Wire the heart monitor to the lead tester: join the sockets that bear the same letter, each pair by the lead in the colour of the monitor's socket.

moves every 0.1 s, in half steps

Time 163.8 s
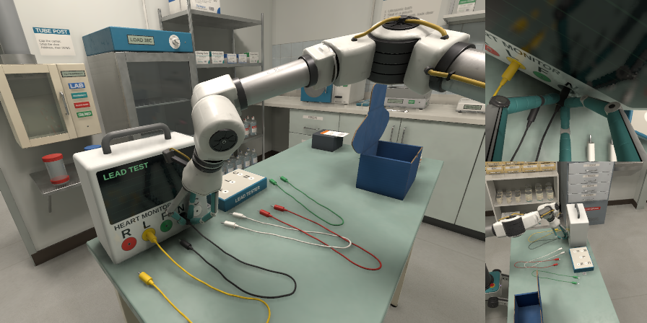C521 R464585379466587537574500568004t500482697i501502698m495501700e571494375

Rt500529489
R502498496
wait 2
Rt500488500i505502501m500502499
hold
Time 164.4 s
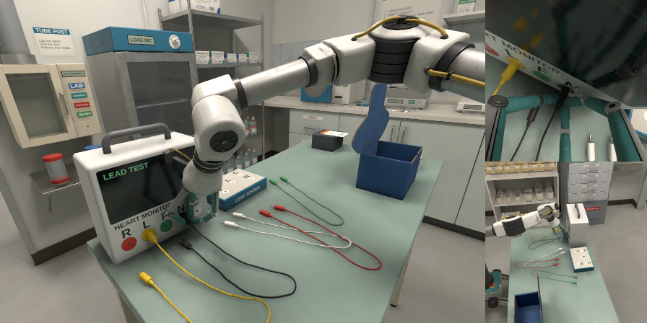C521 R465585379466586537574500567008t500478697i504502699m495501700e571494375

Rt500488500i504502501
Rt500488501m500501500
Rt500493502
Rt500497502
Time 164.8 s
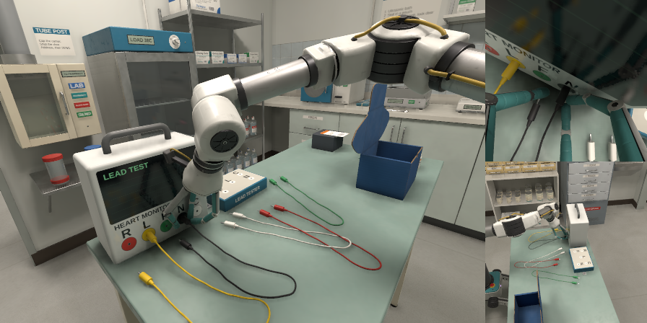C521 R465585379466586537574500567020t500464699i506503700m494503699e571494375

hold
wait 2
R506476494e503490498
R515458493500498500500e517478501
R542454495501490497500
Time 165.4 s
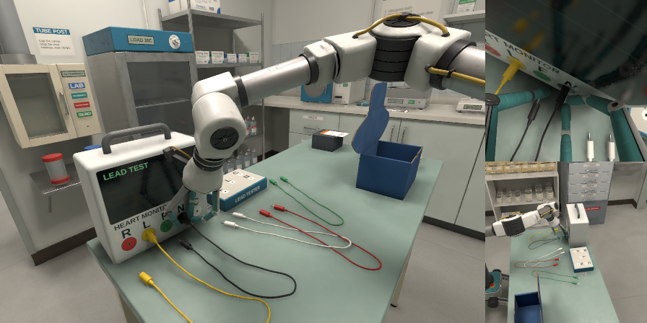C521 R465583378466586537574500568020t500465699i506503700m494503700e572492374

R575470499504478495500
R614494511505466492500
R639510513506456491500
R647522515506452491500e659520548
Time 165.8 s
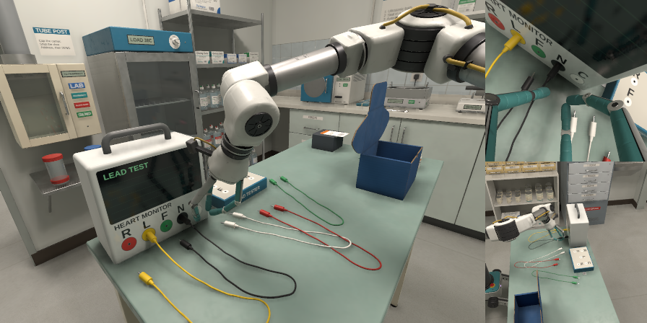C521 R480580379463587534562496578020t500465699i506503700m494503700e589490380

R639526513506454491500e651522536
R611522510505462492500e628524525
R581514505505472492500
R546508502
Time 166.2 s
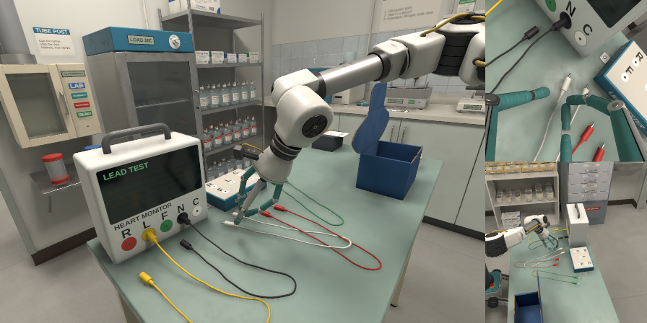C521 R499584382459587527543492590020t500465699i506503700m494503700e610493385

R521504499
hold
R502498496500500500500
hold
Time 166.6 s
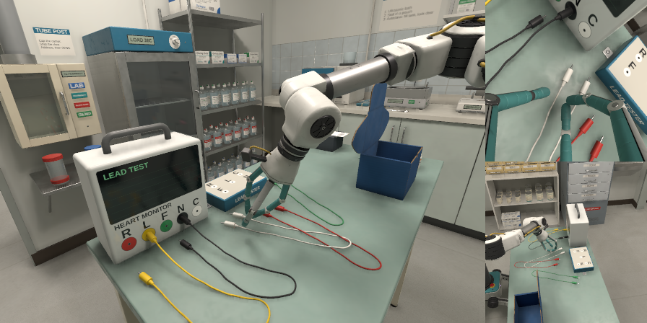C521 R502585382460588527540490591020t500465699i506503700m494503700e613494385

hold
hold
R478508507t500504500i496498500m504498500
R459518517
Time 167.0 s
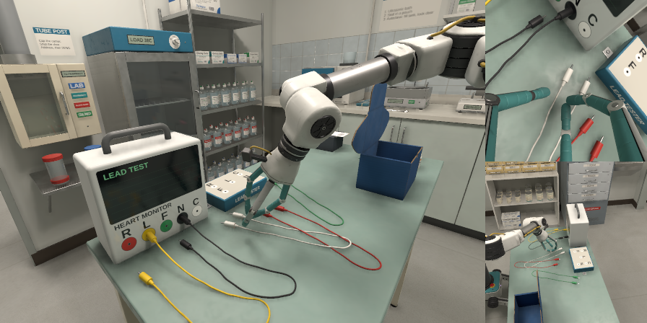C521 R502585382460588527540490591019t500466699i506503700m494503700e613494385

R442528525t500504501
R441532523501498502500t500504500
R457534518t500505500
R473534510t500506500
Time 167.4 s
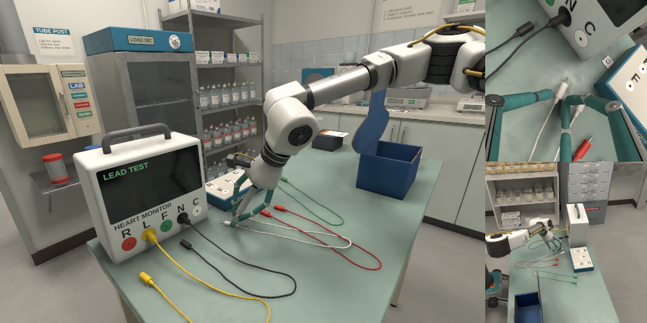C521 R493590386460588527540491591013t500472699i505502701m495502700e605497386

R486524504t500505500
Rt500505500
Rt500505500
Rt500505500
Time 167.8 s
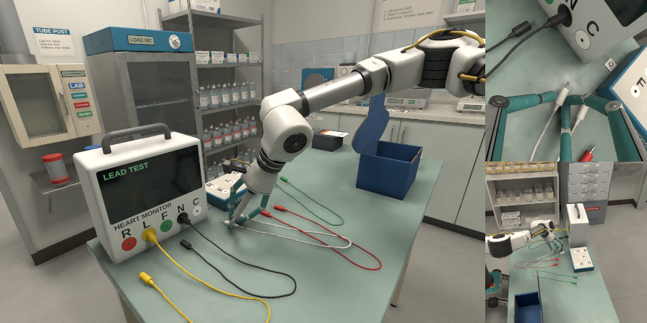C521 R491593387459587527539491592009t500479700i505502701m495502700e603499386

Rt500501500i495498499m504499499
Rt500512496i481490491m518490492
Rt500524491i467482481m532482482
Rt500532486i458477472m541477473
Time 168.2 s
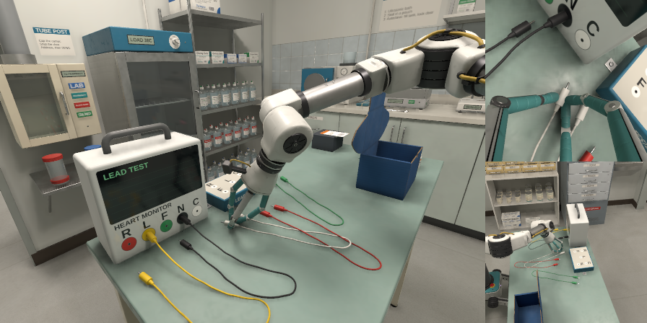C521 R491593387459587527539491592005t500481698i504501700m497501700e603499386

Rt500530487
Ri459477473
Rt500528489
hold
R506490491
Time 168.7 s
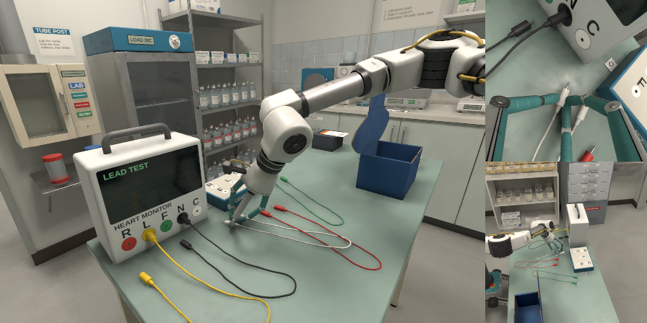C521 R491593387459587527539491591004t500483697i504502700m497502700e603499386

R516474480500502500500
R513448473498508501500t500525491i462479477m536479477e511470491
R498420471497518502500t500519494i469483483m529483483
R470418464495536503500
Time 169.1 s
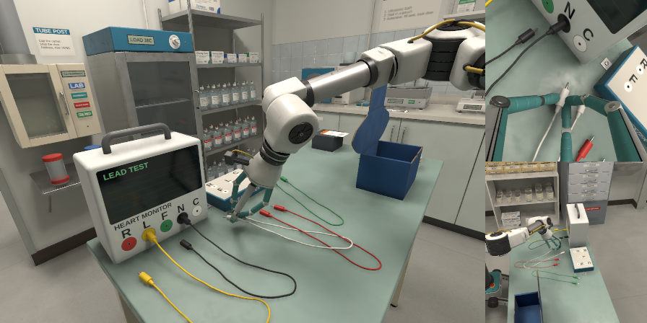C521 R492585383460587528544492589004t500482697i504501700m497502700e604495385

R440438455491562508500
R424468456489570509500
R425498472492562510500
R437520495496542505500
